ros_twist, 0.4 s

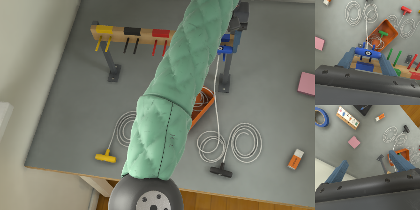R 595 -371 376, 0 0 -100, 0 100 0, 110. L 803 -237 269, -14 16 -98, 76 65 0, 64. Camera 483 170 958, 39 -23 -89, -65 -75 -9

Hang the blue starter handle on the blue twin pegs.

right_twist: {linear: {x: -0.002, y: 0.000, z: 0.001}, angular: {x: 0.00, y: 0.00, z: 0.00}}
right_gripper: {position: 0.110}
left_twist: {linear: {x: 0.006, y: -0.008, z: -0.018}, angular: {x: 0.00, y: 0.00, z: 0.00}}
left_gripper: {position: 0.054}
